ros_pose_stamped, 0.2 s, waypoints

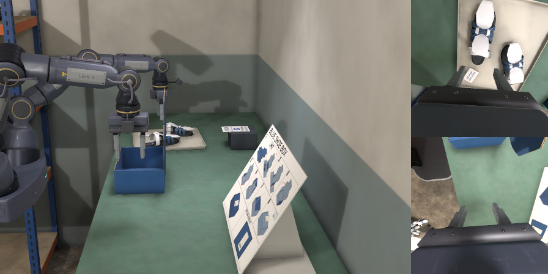R 514 -269 1001, 0 0 -100, 100 -1 0, 60. L 588 506 904, 0 0 -100, 18 -98 0, 66. Base. Camera 641 -1709 1517, 6 95 -31, 100 -6 0
right_pose: {position: {x: 0.5135, y: -0.2685, z: 1.0011}, orientation: {x: -0.709, y: -0.705, z: -0.001, w: 0.000}}
right_gripper: {position: 0.0604}
left_pose: {position: {x: 0.5882, y: 0.5062, z: 0.9038}, orientation: {x: 0.996, y: 0.091, z: 0.001, w: 0.001}}
left_gripper: {position: 0.0663}
base: {forward: 0.0000, left: 0.0000, turn_left: 0.000}

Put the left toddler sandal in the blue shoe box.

right_pose: {position: {x: 0.5143, y: -0.2679, z: 1.0006}, orientation: {x: -0.709, y: -0.705, z: -0.001, w: 0.000}}
left_pose: {position: {x: 0.5936, y: 0.5129, z: 0.8525}, orientation: {x: 0.998, y: 0.056, z: 0.001, w: 0.002}}
base: {forward: 0.0000, left: -0.0001, turn_left: 0.000}
